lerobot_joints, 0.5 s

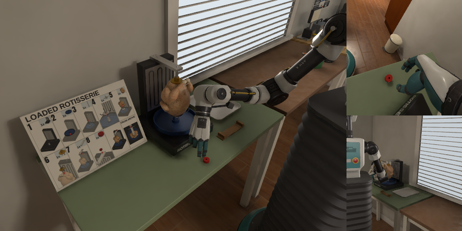R joints 11 24 96 53 -84 -51, 455 -276 898, 1 -1 -100, 56 83 0, 46, tips 15 16 125, 23 77 126, 6 77 125, -10 40 66, -21 39 60. Torso joints 459. Base. Camera 872 342 1609, -34 -73 -60, -91 41 1
{"j1.pos": 11.4, "j2.pos": 23.7, "j3.pos": 96.4, "j4.pos": 52.9, "j5.pos": -83.7, "j6.pos": -51.0, "grip.pos": 48, "thumb_x.pos": 14.7, "thumb_y.pos": 16.0, "thumb_z.pos": 124.6, "index_x.pos": 23.3, "index_y.pos": 77.3, "index_z.pos": 125.8, "middle_x.pos": 6.0, "middle_y.pos": 77.0, "middle_z.pos": 125.1, "ring_x.pos": -9.9, "ring_y.pos": 40.0, "ring_z.pos": 66.3, "little_x.pos": -20.9, "little_y.pos": 39.4, "little_z.pos": 59.8, "t1.pos": 459.3, "forward.pos": 0.0, "left.pos": 0.0, "turn_left.pos": 0.0}

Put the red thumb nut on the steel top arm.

{"j1.pos": 10.4, "j2.pos": 23.9, "j3.pos": 95.4, "j4.pos": 54.0, "j5.pos": -82.6, "j6.pos": -52.4, "grip.pos": 48, "thumb_x.pos": 14.8, "thumb_y.pos": 15.3, "thumb_z.pos": 124.6, "index_x.pos": 23.1, "index_y.pos": 77.9, "index_z.pos": 125.7, "middle_x.pos": 6.0, "middle_y.pos": 77.0, "middle_z.pos": 125.1, "ring_x.pos": -9.9, "ring_y.pos": 39.8, "ring_z.pos": 65.6, "little_x.pos": -20.6, "little_y.pos": 39.4, "little_z.pos": 60.0, "t1.pos": 459.3, "forward.pos": 0.1, "left.pos": 0.1, "turn_left.pos": 0.0}
